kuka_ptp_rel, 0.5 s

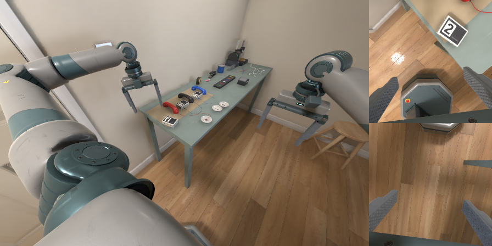R joints 84 10 -63 86 81 -115 72, 623 3 996, 0 0 -100, 0 100 0, 128. L joints 54 100 -44 115 107 -90 75, 390 560 986, 6 -15 -99, 83 -54 14, 128. Torso joints 635. Camera 116 59 1366, 55 49 -68, 67 -75 0

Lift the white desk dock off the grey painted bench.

R: PTP_REL {A1 -0.13, A2 0.03, A3 0.02, A4 0.19, A5 -0.09, A6 0.00, A7 0.09}
L: PTP_REL {A1 12.46, A2 -12.73, A3 -12.84, A4 -7.50, A5 -9.44, A6 -4.94, A7 27.34}
SET_torso({t1 1.3})
